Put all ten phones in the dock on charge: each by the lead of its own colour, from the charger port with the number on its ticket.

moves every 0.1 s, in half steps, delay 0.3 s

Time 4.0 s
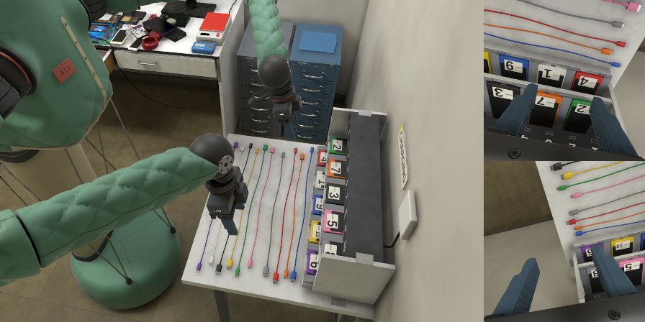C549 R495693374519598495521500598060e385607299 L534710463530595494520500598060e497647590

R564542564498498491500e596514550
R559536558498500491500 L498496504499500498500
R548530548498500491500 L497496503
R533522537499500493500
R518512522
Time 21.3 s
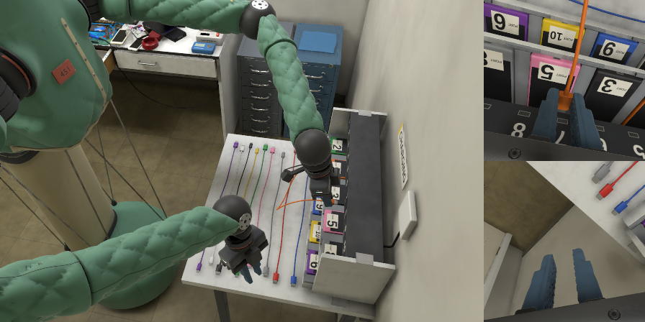C549 R502730355521595478572500569021e396624300 L556722405530595494519500598015e505654531

hold
hold
L499498506
R498496504 L499498508
hold
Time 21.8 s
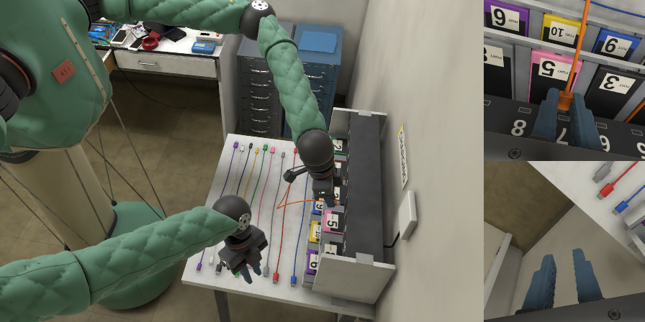C549 R502730354521595478572500569021e396624300 L557722405531595494519500598015e505654530

R498496504 L497496505
hold
hold
L505496503
L512496505
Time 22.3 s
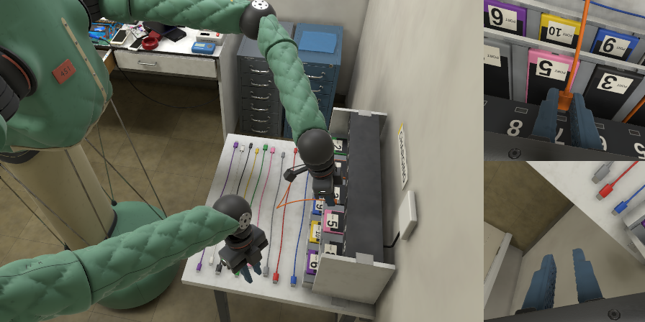C549 R502730355521595478572500569021e396624300 L557722406530595494519500598015e505654531

L512496505
L510496502
L510496500
L513496500
L516496500
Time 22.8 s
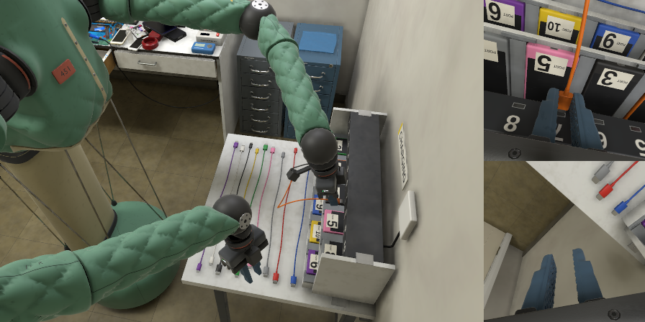C549 R502730355521595478572500569021e396624300 L559722406530595494519500598015e505654531

L519496497
L519496497
L516496497
hold
L514496498
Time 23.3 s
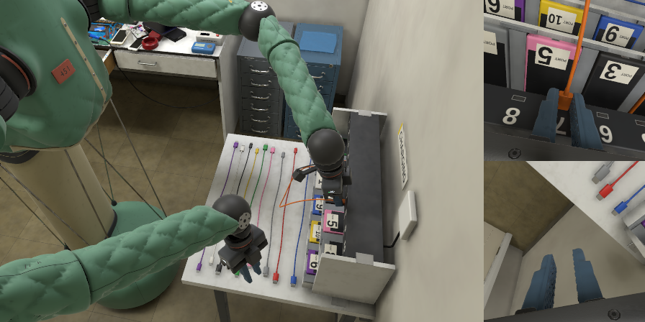C549 R502730355521595478572500569021e396624300 L562722406529596494519500598015e505654528

L508496501
L501496502
L498496501499500496500
L494496502
hold
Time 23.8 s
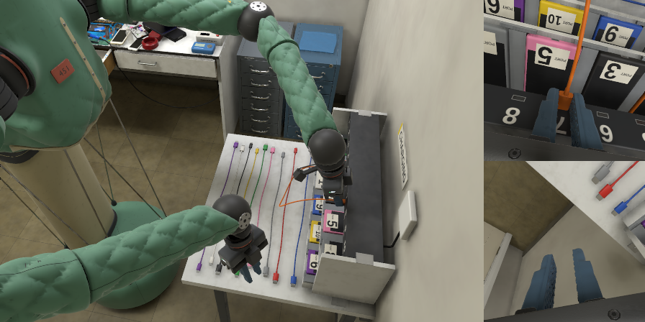C549 R502730355521595478572500569021e397625300 L562722406529596494519500598015e505654528

hold
L494496502500500500510
L494496502500500500507
hold
hold
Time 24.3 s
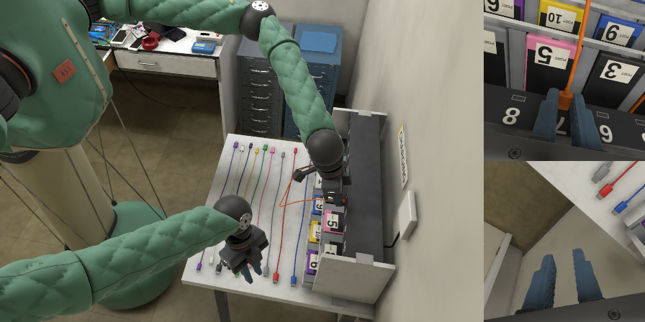C549 R502730355521595478572500569021e396624300 L562722406531595494519500598015e505654529

L500492503
L497478503
L491460505
L477446506500496500500
R498496504 L461444512500488500500
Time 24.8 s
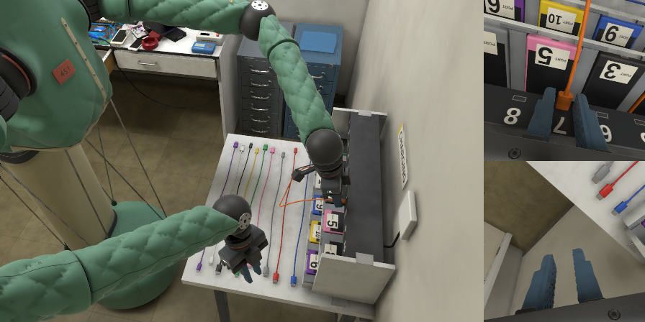C549 R502730355521595478572500569021e396624300 L562721406530595494519500598022e505653529

R505500509499508498500 L441458520498476501500
R514508514500518500500 L432478531498466501500
R524514519500528500500e559508527 L442490549500462500500
R529516523500532500500e567506533 L460494567500462500500
R530516524500536500500 L481496581500462500500
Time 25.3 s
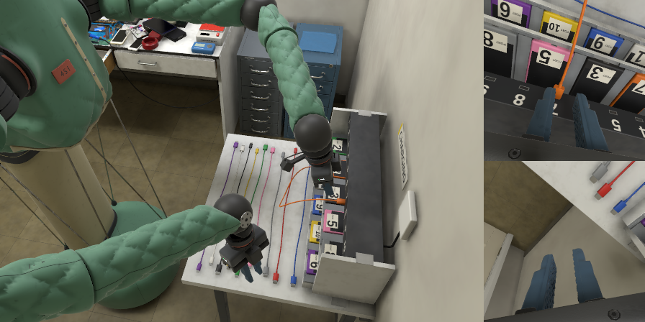C549 R503731356520595477575500566021e397625301 L552711409531595498507500600022e506648533

R530516527500538500500 L496498586501462502495
R530518527499538498500 L503498588501462502500
R529520525499538498500 L503500586500462500500
R530518524500538500500 L505500587500462500500
R532518526500538500500 L505498584500462500500
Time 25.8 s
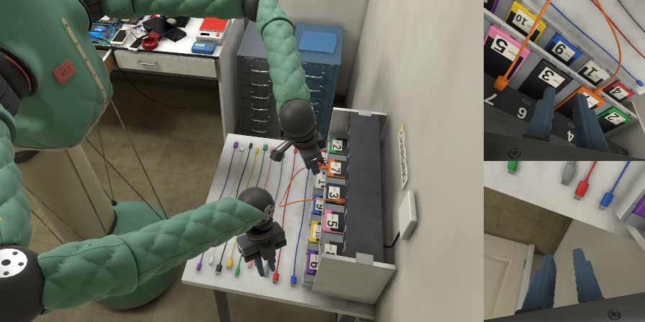C549 R511736361512595472592500539021e412626308 L546710428530595508472500596022e506648546

R532518526500538500500 L506498586500462500500
R530522527500538500500 L505500587501462502500
R529522525499538498500e557530546 L503500586501462502500
R526528522499536498500e554534546 L503498586500462500500
R528538521500528500500e554538549 L503498586500460500500
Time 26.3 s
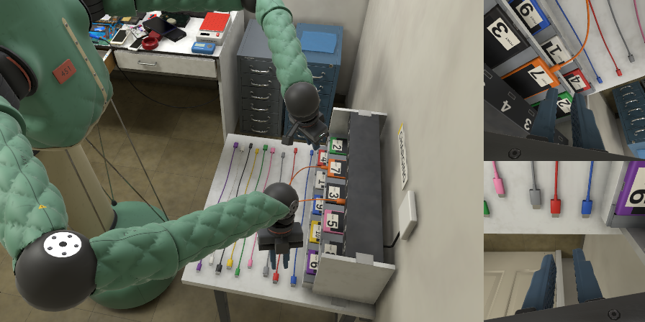C549 R520742367501595469600500504021e426632317 L548711450525595518440501580017e505648562

R524550519500518500500 L502500587500462500500
R519550513 L503500586500462500500
R511544507 L503500586500462500500
R504526502 L504504583500462500500
R498508501500500500500 L502512581501462502500
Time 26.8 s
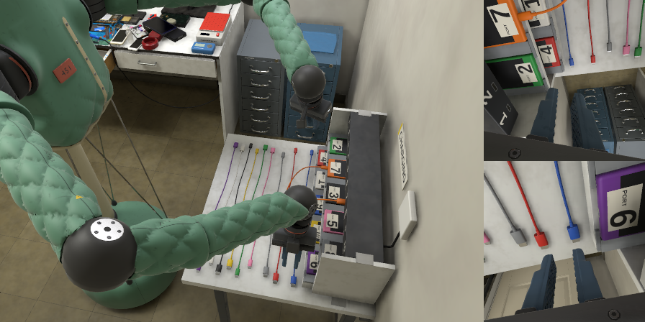C549 R528753373493595470598501479021e437639326 L550711472517595525416500555017e501650577

L504534574501468502500
L506556563500478500500
L505582540502488499500
R500496500 L504596517
L504604499
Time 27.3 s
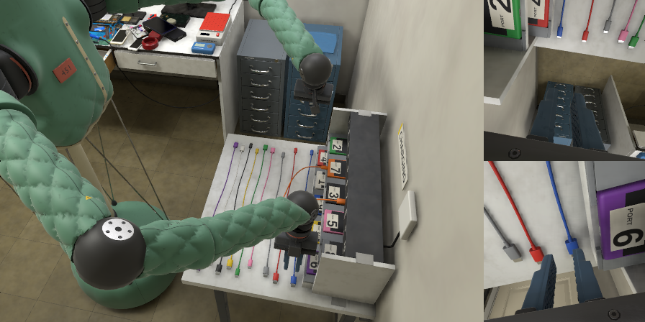C549 R529758373493595470598500479021e439643329 L552717493507595530403500525017e496653592

L503602495500500500500
L501596492
L499586493499500498500
L499570496
L500552497
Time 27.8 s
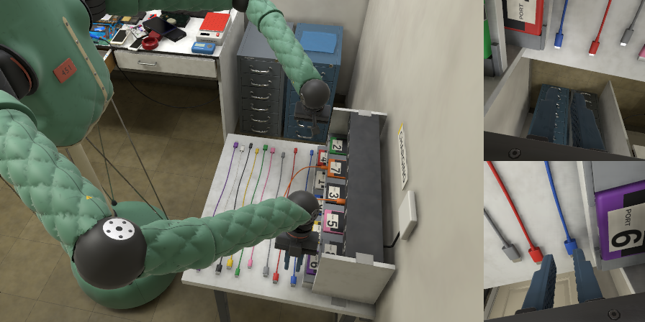C549 R529758373493595470598501479021e440643329 L553743496506595531402499522017e494664592

L500528497
hold
hold
hold
hold
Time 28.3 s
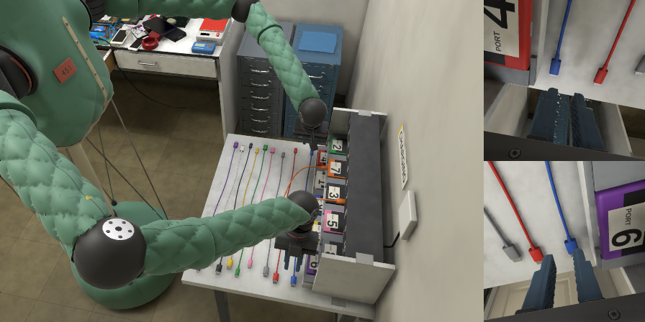C549 R529758373493595470598500479021e439643329 L554758495507595530402500522017e494672588

L497496500
R496498498 L496496498
hold
R497496500
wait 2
R497498500502494499520 L500498500498508501521
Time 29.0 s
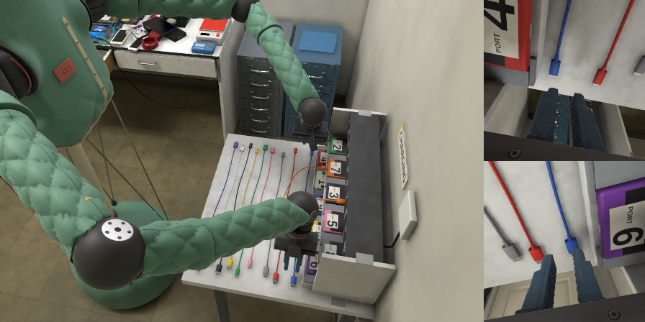C549 R529758373493595470598501479021e439643328 L553758495507595530402500522017e494672588

R497498497503484500500 L500498500500516503500
R497498497503476503500 L498498501498524504500
R497498497503470503500 L498498501497530505500
R496498495505466503500 L498500501497534505500
R496498495505464503500 L500500500497536505500
R496500495505464503500 L500498500497536505500
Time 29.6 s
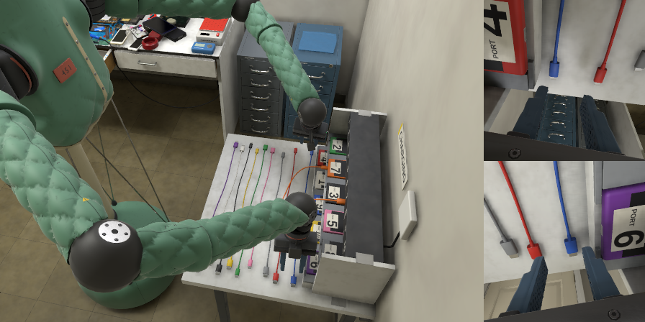C549 R529758372495595471599502489041e438642327 L554758494508595529405498532038e494672589

R496500495505462503500e501502502 L500498500497538505500
R497500497505462503500 L500500500497538505500
R496498498505462503500 L500500500497538505500
R495500497505462503500 L498500501497538505500
R496498495505462503500 L497500500495536507500
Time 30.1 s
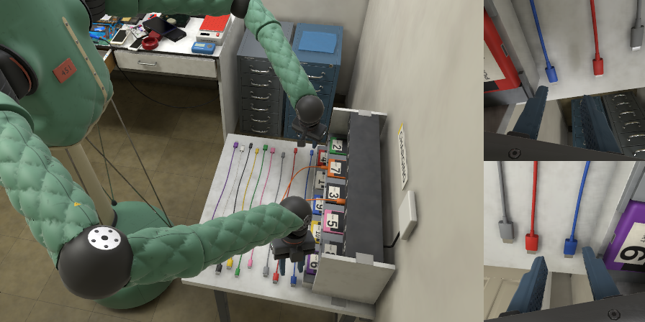C549 R528759371501597475597504522041e435641324 L554758494512597523421495561038e493670592

R497498497504462505500 L497500500495536507500
R497498500505462503500 L499500498497538505500
R496498498507462505500 L500500500497538505500
R495500497507464505500 L499500498497536505500
R496500498505464503500 L499500498497536505500
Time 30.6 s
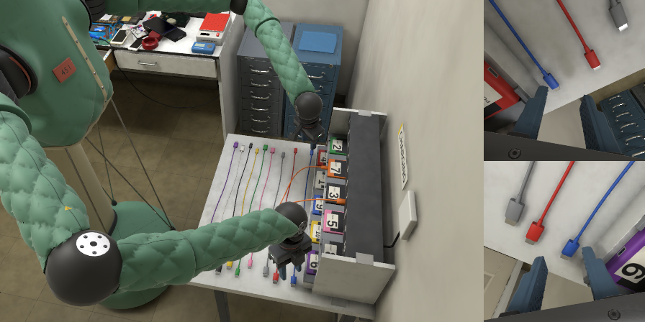C549 R528759370506598481581506558041e431641321 L554759494513598514450494586038e492668595

R496500498505462503500 L497500497497538505500
R496500498505462503500 L499500498497538505500
R496500498504464505500 L497500500497536505500
R496500498504462505500e509508508 L497500500495538507500
R494500499505462503500 L497500500495538507500
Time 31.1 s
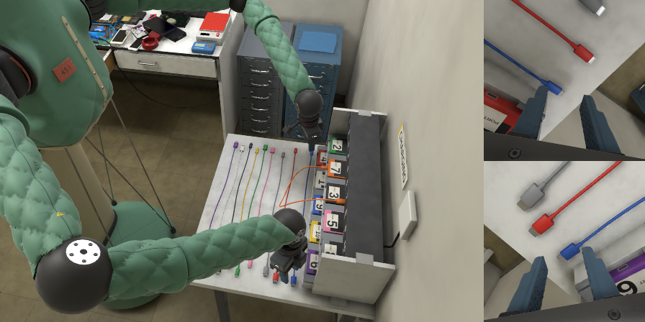C549 R527760369508599489559505581041e428642318 L554760494512599508480495598038e491667597

R496500498505462503500 L497498500497536505500
R494502499505464503500 L499498498497534505500
R496504498505468503500 L497504500497532505500
R496508498504474502500 L496510501497524503500
R499518498501486502500 L498520501498514501500
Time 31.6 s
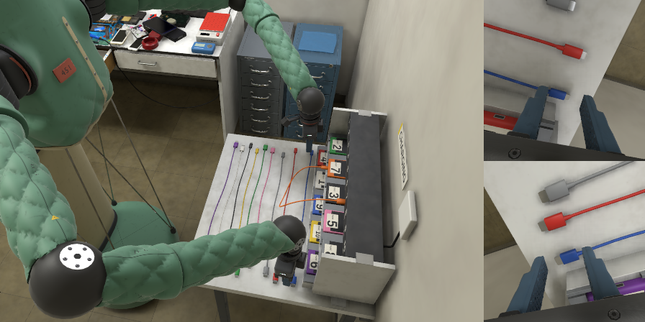C549 R527761369507600496528502596041e426642317 L554761493508600501514498599038e491667599

R500526497 L503528500
R502524499 L503526500
R502516499 L501516502
R500506500 L498506501
R497502500 L497502503
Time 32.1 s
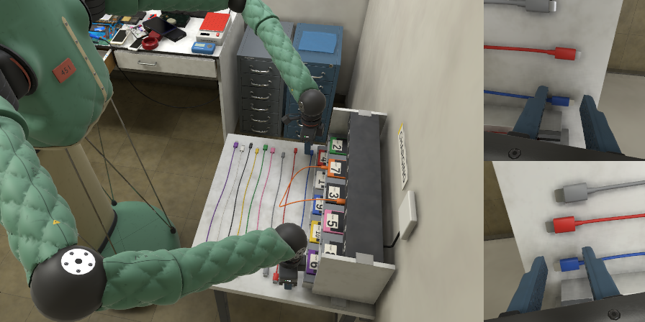C549 R527765368505600500509500600041e426646317 L554765493505600498532500595038e491669598

L498500501
hold
hold
R498498501500500500487 L497498500500500500487
hold
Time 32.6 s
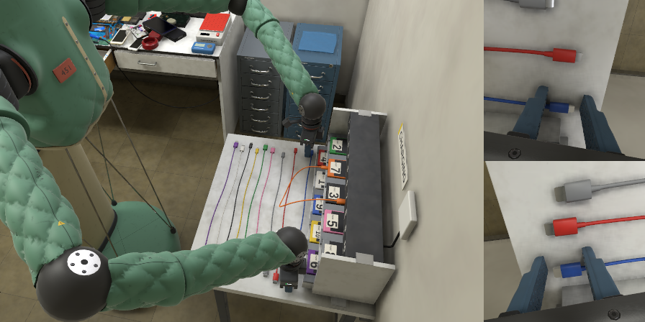C549 R527768368505600500510500600041e426647318 L555768493505600498532500595038e491670597

hold
L498498501
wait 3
R496494501 L494496502
R491494502 L490494503
R490494503 L485492504
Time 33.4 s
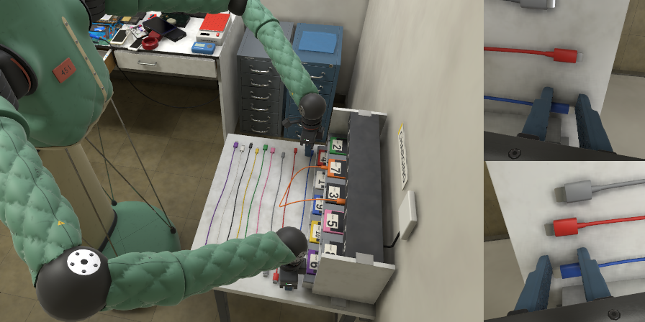C549 R527768367505600499510500600030e427647318 L555768493505600498532500595027e491670597

R490498503500500500511 L481494505
R493498504 L483498504
L487502503500500500511
R498496501
R500490500
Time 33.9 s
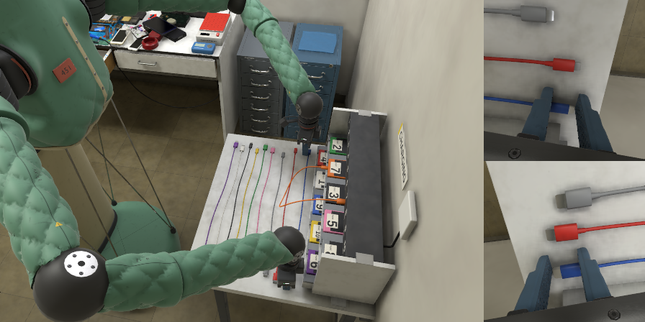C549 R525768368505600500510500600030e426647317 L552768493505600498532500595027e490670599

R501474502e513496510 L497496500
R500460503499502498500e512484508 L497490500
R500466503497514497500 L498474501
R500482500497526497500 L502460499499498498500
R500492500495534497500 L502468499500486497500
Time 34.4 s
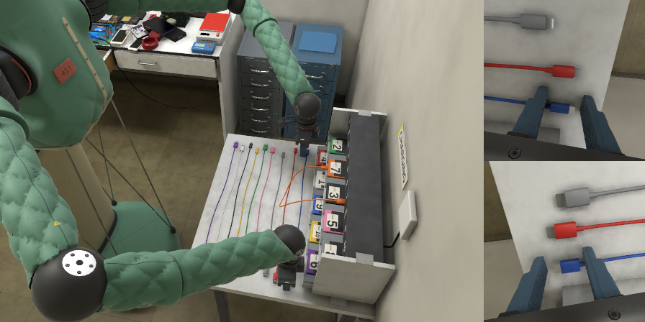C549 R526765368505600500510500600041e425646317 L551768493505600498532500595038e490670599

R503492500493538495500 L500484500502476496500
R501492502495538497500 L500494500503468495500
R501494502495536497480 L500494500503466495500
R501492502493538495500 L500492500503464495500
R500494500495538494500 L501492502503464495479
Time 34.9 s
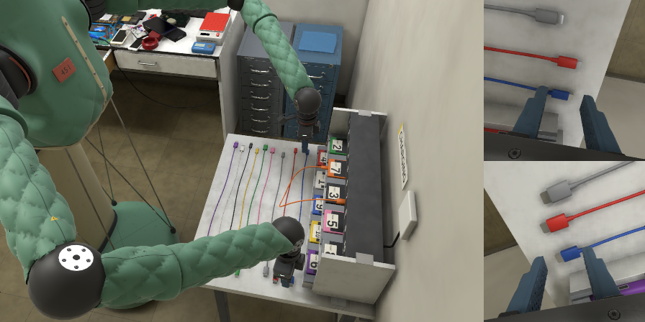C549 R526762368507600494536503593041e426642317 L551762493507600500521499598038e490667600

R500492500496536495500 L500492500503464495500e511504475
R500494500495536497500e525506521 L500494500503464495500
R501494502493538495500 L500494500503464495500
R500494503493538495500 L500496500503464495500
R500492503495536497500 L500494500503466495500
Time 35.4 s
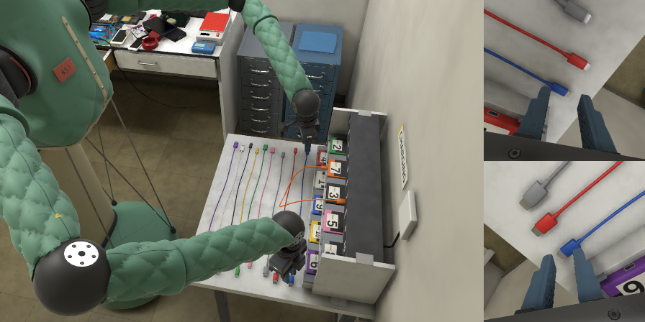C549 R527760368508599487565505575021e428642318 L552761493511599506487495599021e491668598

R500492503495536497500 L500494500503466495500
R500494503496538495500 L500492500503464495500
R500494503495538494500 L499494498502464493500
R500494500493536495500e525506524 L499494498503464495500
R500492503495536497500 L500494500503466495500
